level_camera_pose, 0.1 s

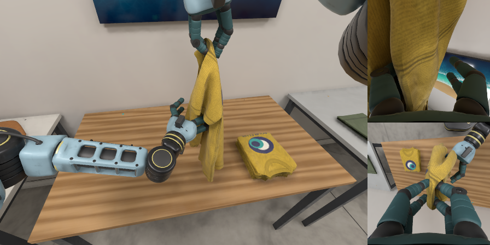R 66 122 386, 25 96 12, -95 26 -14, 0, tips 18 -3 132, 19 11 132, -19 6 132, -19 -8 133. L 35 317 414, 41 -3 91, -91 0 41, 78, tips 19 47 131, 19 -47 131, -19 -47 131, -19 47 131. Base. Head -3 42. Camera 684, 0 67 74, 100 0 0
R517531347525596512405526486000t500500500i500500500m500500500r500500500 L509579353541497591409500541078t500500500i500500500m500500500r500500500 B500500500 E500500

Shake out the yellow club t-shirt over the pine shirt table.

Rt501528480i500459469m500461469r500540468 L509579353541497591409500541075t500498500i500503500m500503500r500498500
